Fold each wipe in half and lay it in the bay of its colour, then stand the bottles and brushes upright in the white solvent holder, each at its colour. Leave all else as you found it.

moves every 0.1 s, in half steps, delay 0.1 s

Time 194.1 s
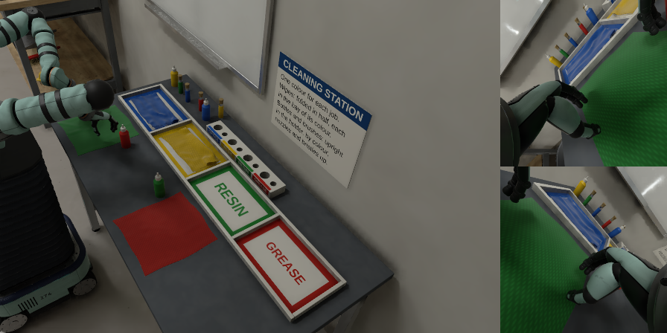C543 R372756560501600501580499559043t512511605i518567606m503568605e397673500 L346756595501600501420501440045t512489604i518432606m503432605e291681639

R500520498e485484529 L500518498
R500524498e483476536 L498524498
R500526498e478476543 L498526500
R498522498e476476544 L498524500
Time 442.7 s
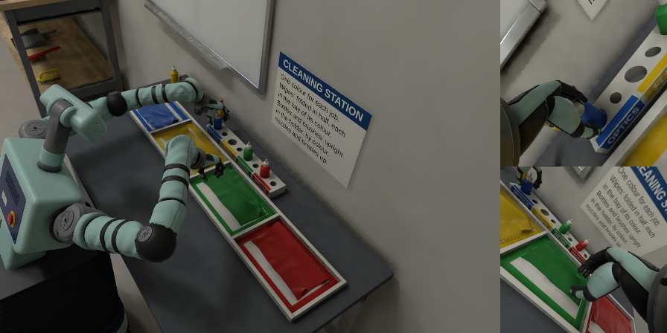C543 R484728476505600504580494559027t513519604i518559605m503559605e458695386 L482750580509599505411510456047t513491605i518431605m503431605e385726566

L496452499
L494444499
L493440504500498500500
L490452520501496494500
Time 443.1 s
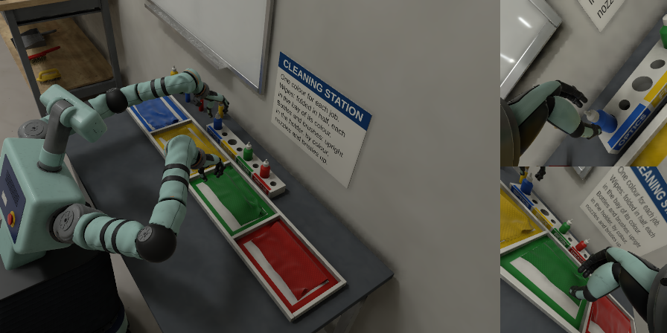C543 R484727476505600504580494559027t513519604i518559605m503559605e458695386 L482739580509600505411510456047t513491605i518431605m503431605e386721564

L487468539504494489500
L486482552507494486500
L487490558509496484500
L491496559507498484500
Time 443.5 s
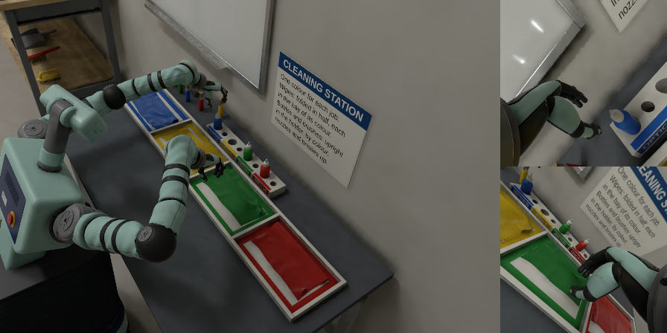C543 R484728476505600504580494559027t513519604i518559605m503559605e458695386 L480733590516598509414519453047t513491605i518431605m503431605e384719566

L493502558507496486500
L495510556506496491500
L498520553503498495500
L505530546502498498500
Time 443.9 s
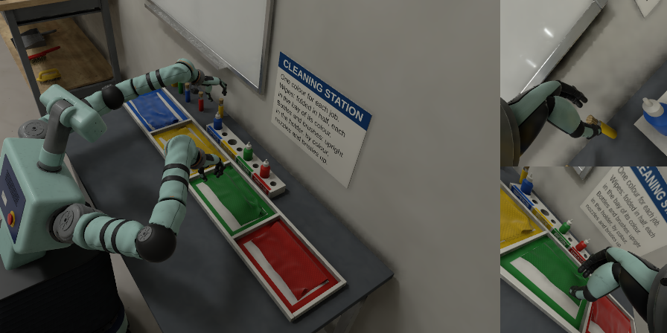C543 R484727476505600504580494559027t513519604i518559605m503559605e458695386 L480735603524596514417528452047t513491605i518431605m503431605e381721569

L509538535
L508546519
L504550507
L498544500
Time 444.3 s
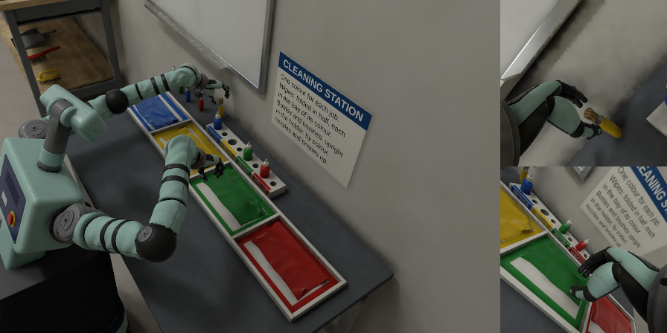C543 R484728476505600504580494559027t513519604i518559605m503559605e458695386 L483745610524596514417528452047t513491605i518431605m503431605e385723565

L495538497
L493526497
L493518497
L495508497
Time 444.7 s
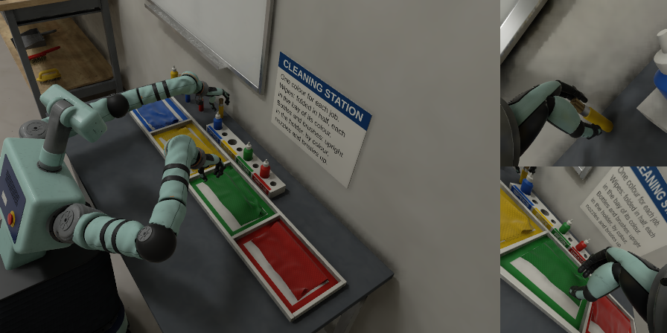C543 R484727476505600504580494559027t513519604i518559605m503559605e458695386 L483753611524596514417528451047t513491605i518431605m503431605e385728566

hold
hold
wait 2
L493496495
L491496496
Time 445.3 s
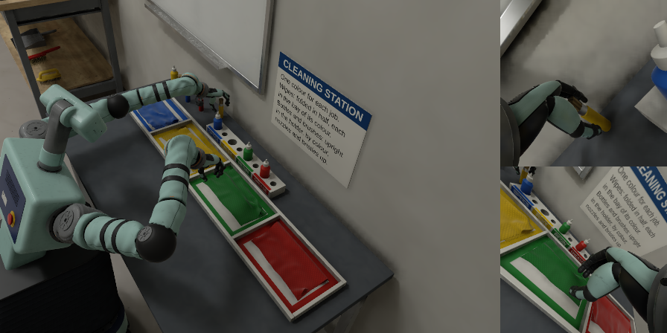C543 R484727476505600504580494559027t513519604i518559605m503559605e458695386 L483754611525596514417528452047t513491605i518431605m503431605e385729566

L491498496
hold
L493496497
hold
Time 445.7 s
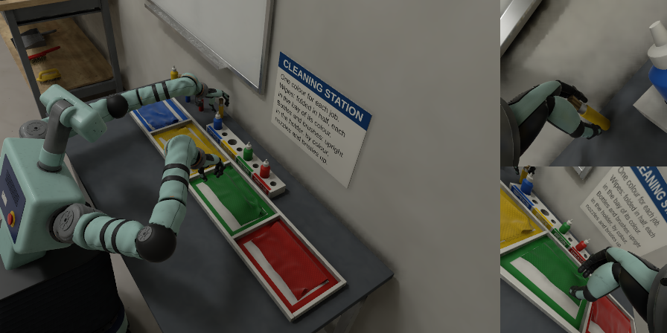C543 R484727476505600504580494559027t513519604i518559605m503559605e458695386 L483754610524596514417528452047t513491605i518431605m503431605e384729566

Lt500496500i500503500m501503500
Lt500494500i500505500m501505500
Lt500494500i500505500m500505500
Lt500495500i500505500m500505500
Lt500495500i500505500m500505500
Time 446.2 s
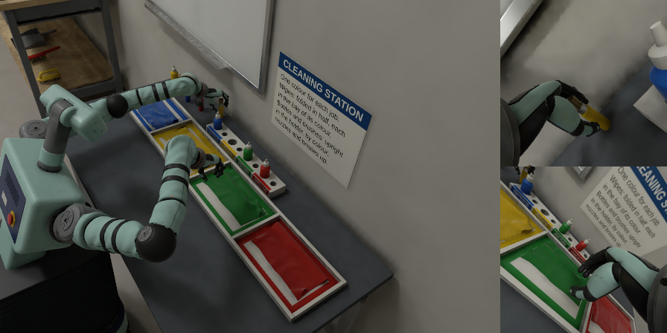C543 R484727476505600504580494559027t513519604i518559605m503559605e458695386 L483754610524596514417528452037t513485605i518436605m503436605e384729567

Lt500496500i500505500m500505500
Lt500495500i500505500m500505500
Lt500495500i500505500m500505500
Lt500495500i500506500m500505500
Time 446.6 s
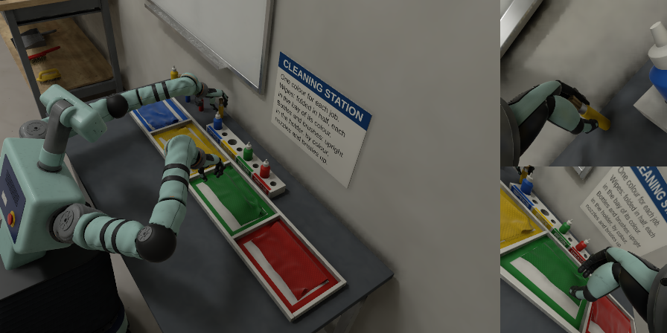C543 R484727476505600504580494559027t513519604i518559605m503559605e458695386 L483754610524596514417528452026t513480605i518442605m504442605e384729567

Lt500495500i500506500m500505500
Lt500495500i500506500m500505500
Lt500500499i500501500m500505500
Lt500495498i500504498m500501499
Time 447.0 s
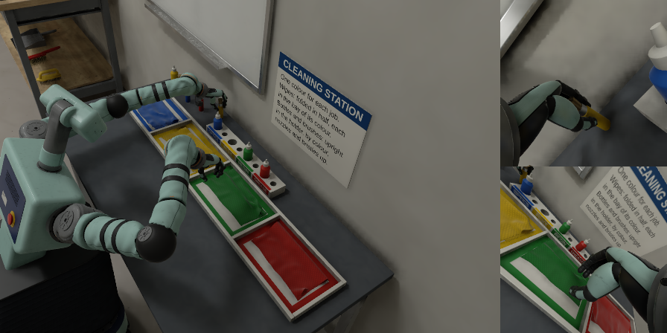C543 R484727476505600504580494559027t513519604i518559605m503559605e458695386 L483754610525596514417528452018t513477605i518447606m503447606e384729567

Lt501489497i500506498m500502499
Lt501485496i499508497m500502498
hold
Lm500504498
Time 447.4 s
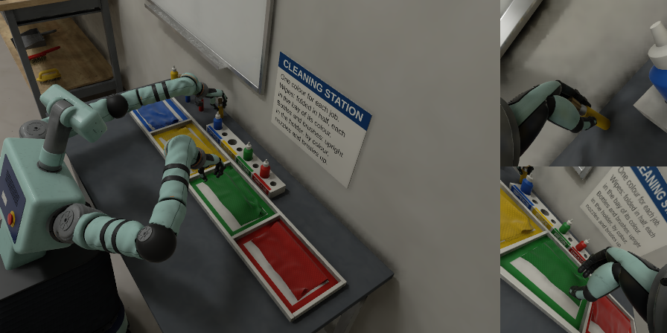C543 R484727476505600504580494559027t513519604i518559605m503559605e458695386 L483754610524596514417528452016t513476604i518447605m503447605e384729567

Li500508498
Li500509498
Lt501486496
Li499509497
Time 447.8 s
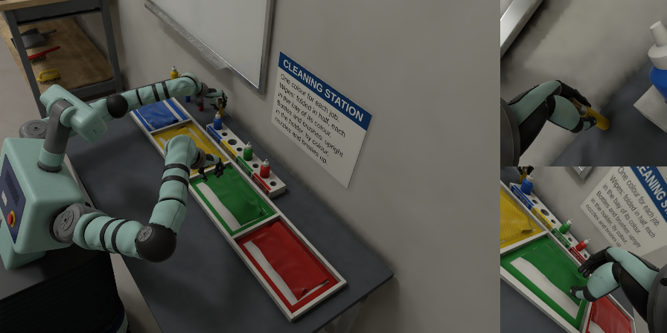C543 R484727476505600504580494559027t513519604i518559605m503559605e458695386 L483754610524596514417528452016t513476604i518448606m503447605e384729567

L493494497t502486496
L493482495
L493468495
L486456491
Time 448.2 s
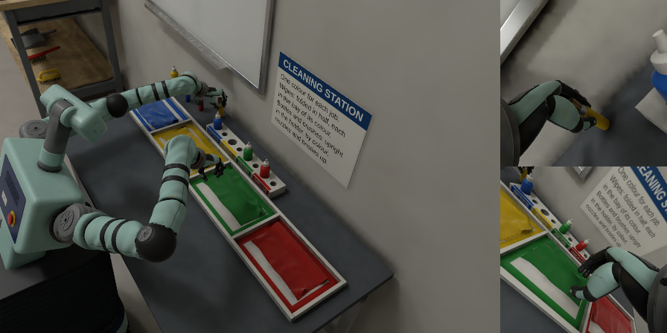C543 R484727477505600504580494559027t513519604i518559605m503559605e458695386 L482752610525596514417528452016t512476604i518448605m503447605e384729567

L478448484e484480513
L466446472500502500500e467484529
L455450458498504500500e453494538
L446468445498506500500e449502541
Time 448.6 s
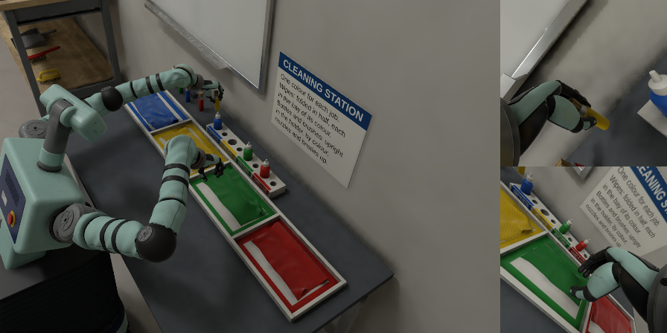C543 R484727476505600504580494559027t513519604i518559605m503559605e458695386 L477741606525596515417529452016t513476604i518448605m503447605e378725571

L447482437498506502500
L451490430498506502500
L460494424498508502500
L482494420496510503500
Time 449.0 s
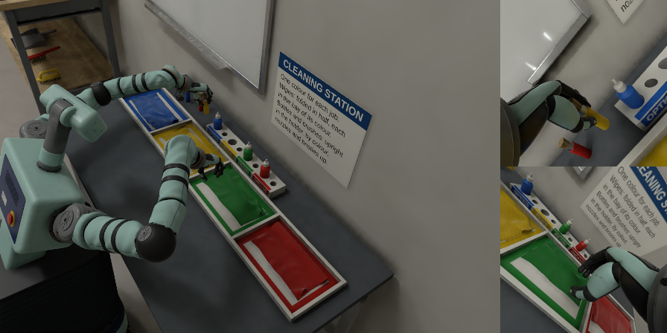C543 R484727476505600504580494559027t513519604i518559605m503559605e458695386 L467738592525596514415528456016t513476604i518448605m503447605e366725580

L502496420496510503500
L519498421497510505500
L531496422498510502500
L540496427498510502500
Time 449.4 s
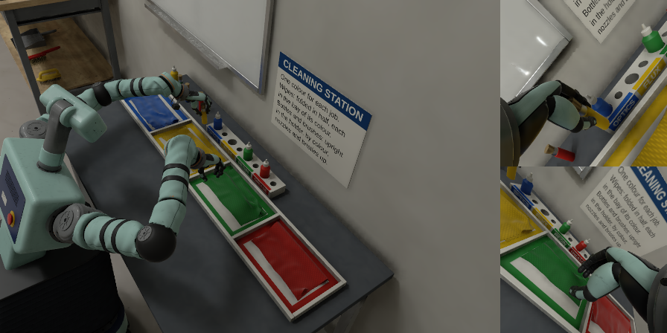C543 R484727477505600504580494559027t513519604i518559605m503559605e458695386 L469738574524597510411526462016t513476604i518448605m503447605e368725579

L548498433498510502500
L555500440498510500500
L558500446500510500500
L561502449500510500500
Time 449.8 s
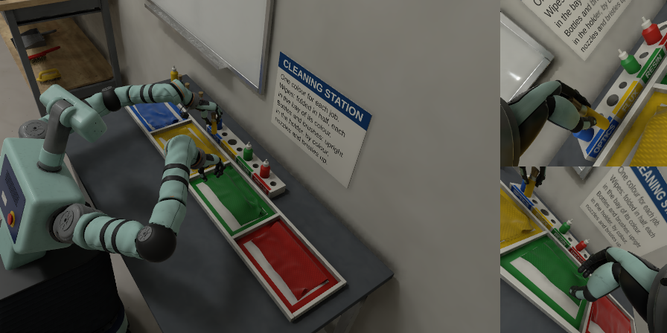C543 R484727476505600504580494559027t513519604i518559605m503559605e458695386 L481738560523597507408524468016t513476604i518448605m503447605e379724570

L564502451500510500500
L562504461500508500500
L558504472500506500500
L549506480500506500500
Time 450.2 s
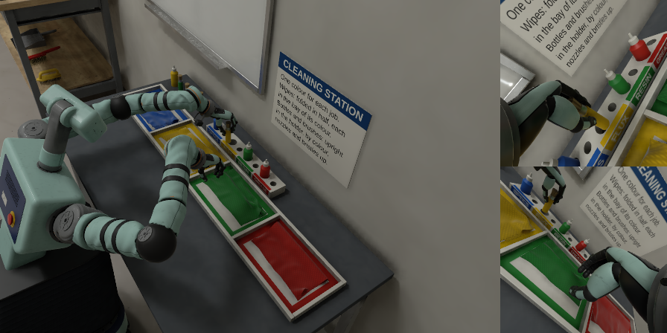C543 R484728476505600504580494559027t513519604i518559605m503559605e458695386 L495740550521598505406522475016t513476604i518448605m503447605e392723557

L540506484
L529506490500502498500
L517506495
L505502497502500498500
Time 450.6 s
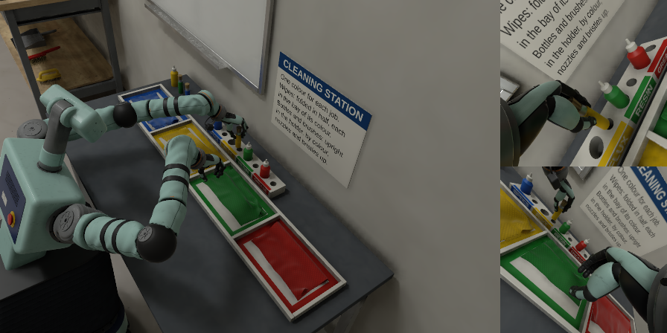C543 R484728476505600504580494559027t513519604i518559605m503559605e458695386 L504742547521598504405521477016t513476604i518448605m503447605e400720542

hold
hold
hold
hold
hold
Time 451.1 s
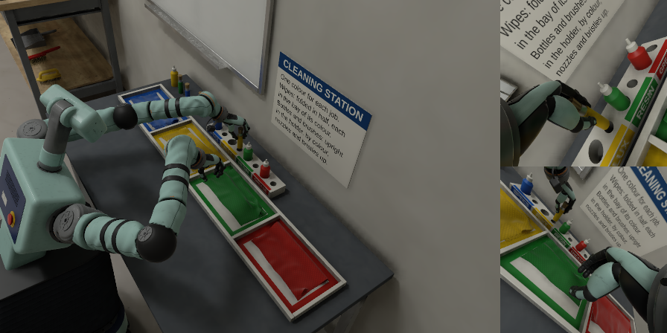C543 R484727476505600504580494559027t513519604i518559605m503559605e458695386 L505742547521598505405522477016t513476604i518448605m503447605e401720539

L492498502
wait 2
L492496500
hold
L492498500
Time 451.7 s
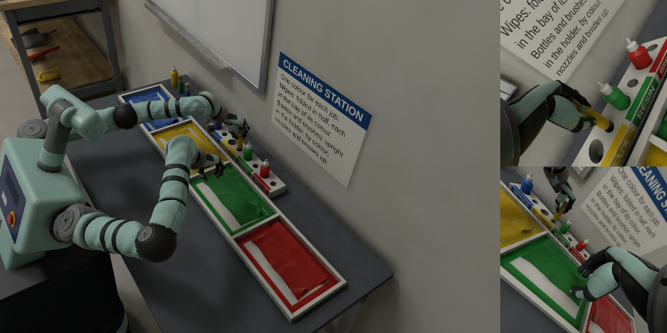C543 R484727476505600504580494559027t513519604i518559605m503559605e458695386 L505742547522598505405522477016t513476604i518448605m503447605e401720539

L492500500
L492504500
L494506499
L494506499
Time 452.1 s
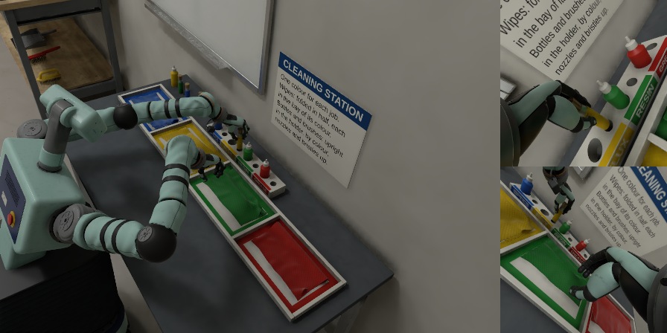C543 R484727476505600504580494559027t513519604i518559605m503559605e458695386 L505744547521598505405522477016t513476604i518448605m503447605e401721540

L491508498
L491510498
L494512499
L494514499
